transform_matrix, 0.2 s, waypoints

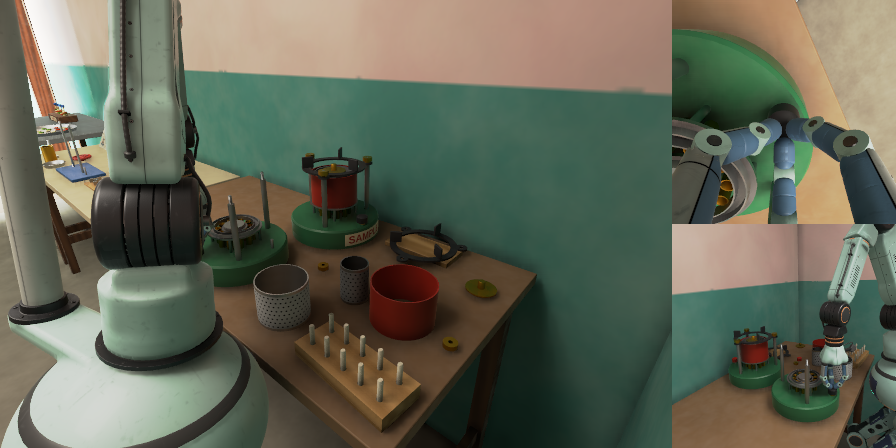R 212 239 103, 0 0 -100, -28 96 0, 6, tips 0 -11 147, 10 5 147, -9 6 147. Base. Camera -312 -427 506, 79 43 -43, 47 -88 -2
matrix: -0.959 -0.282 -0.003 0.212 -0.282 0.959 -0.005 0.239 0.004 -0.004 -1.000 0.103; gripper: 0.006; thumb: 0.000 -0.011 0.147; index: 0.010 0.005 0.147; middle: -0.009 0.006 0.147
base: 0.000 0.000 0.000

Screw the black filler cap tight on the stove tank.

matrix: -0.728 -0.685 0.000 0.212 -0.685 0.728 -0.005 0.239 0.004 -0.004 -1.000 0.103; middle: -0.010 0.005 0.147
base: -0.001 0.000 0.000
